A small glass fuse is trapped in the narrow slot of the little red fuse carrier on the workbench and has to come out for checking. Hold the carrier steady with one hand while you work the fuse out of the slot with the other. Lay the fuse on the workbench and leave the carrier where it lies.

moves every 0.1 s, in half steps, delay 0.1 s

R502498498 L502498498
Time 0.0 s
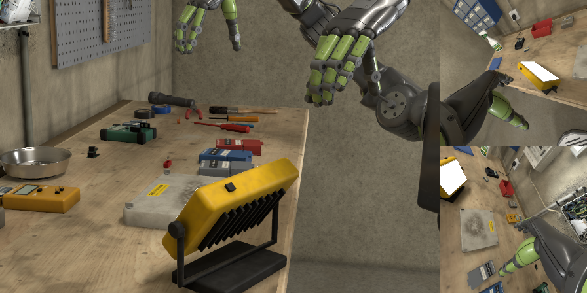C514 R497526559500600501419500442096t515488623i521606624m504606625r487607622l472604602e561520617 L543530460500600500581500558096t515512623i521394624m504394625r487393622l472396602e618501422

Rm500498500
Ri498500500m500481499r500489501l500498501
Ri496500500m500456485r500458494l502476507
Ri495500500m502446462r502437467l506446496
Rm502460457r503451448l507440468
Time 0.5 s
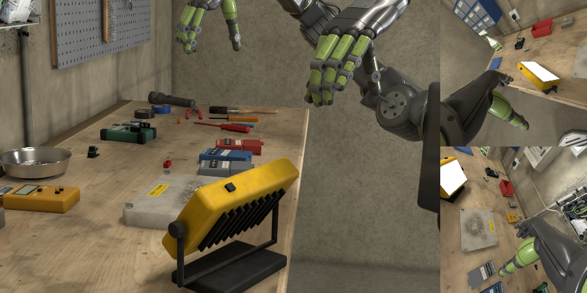C514 R497526559500600501419501442085t515488623i518605624m504571617r487575620l473588608e561520616 L543530460500600500581500558096t515512623i521394624m504394625r487393622l472396602e618501422

Ri498500500m502484470l505463455
Rl501490466
Rm500499494l500500486
Rt500501500i500499500m500500496r500501495l500501494
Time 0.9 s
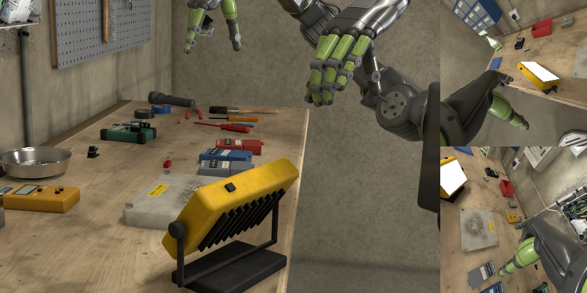C514 R497526559500600501419501442072t515488623i515605624m506544578r490540571l478538564e561520616 L543530460500600500581500558096t515512623i521394624m504394625r487393622l472396602e618501423

R498504506498502500500t500512501i500489501m500500497
R494512516496504500500t500515501i500487501r500500497
R487524530492508498500t500514501i500485501
R481534544486512498500t500513500i500486500
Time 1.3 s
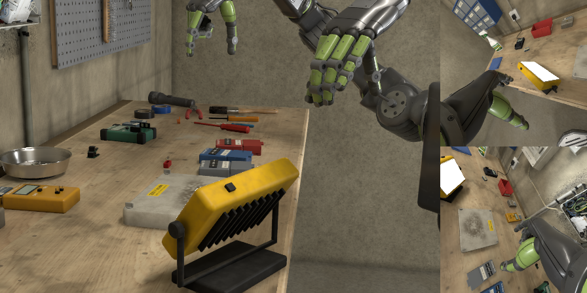C514 R496528562500600498417499444053t515501624i515593625m506544575r490540566l479539560e561522618 L543530460500600500581500558096t515512623i521394624m504394625r487393622l472396602e618501423

R479540550482516496500t500513500i500487500
R479542546482518496500t500513500i500488500e496570520
R479540542480520496500t500511500i500488500e524540522
R481540544478522496500t500509500i500495500e537530525
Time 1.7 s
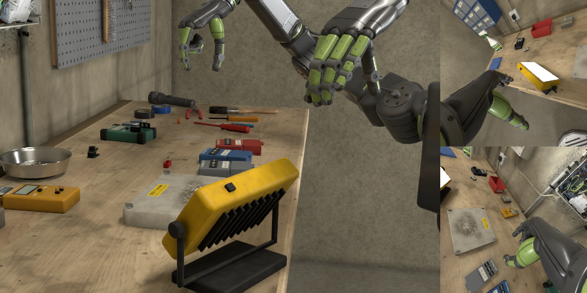C514 R491537572503599484411495455029t515516625i515576625m506544575r490540566l479539560e558538622 L543530461500600500581500558096t515512623i521394624m504394625r487393622l472396602e618501423

R483540546478522496500t500507500i500495500e542522523
R481542546478522496500t500502500
R481542546476524493500t500501500
R481542542476524493500t501512497i501487497m500500498r500500498l500500498
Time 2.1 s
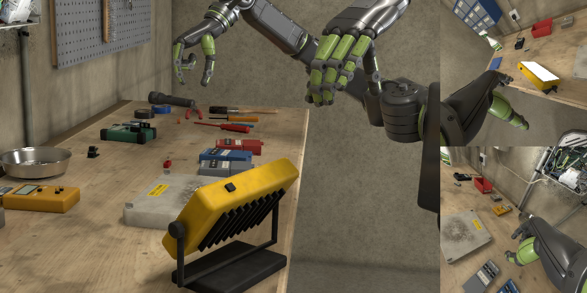C514 R486546581502594467405492471019t515523625i516570625m506544574r490540566l479539560e567542627 L543530460500600500581500558096t515512623i521394624m504394625r487393622l472396602e618501422

R483542540478522496500t500504499i500496499m500500499r500500499l500500499
R483542540478522496500t500499500i499502500m500500501r500500501
R483544540476524495500m500500501r500500501l501500501
R481548540476524495500i499504501
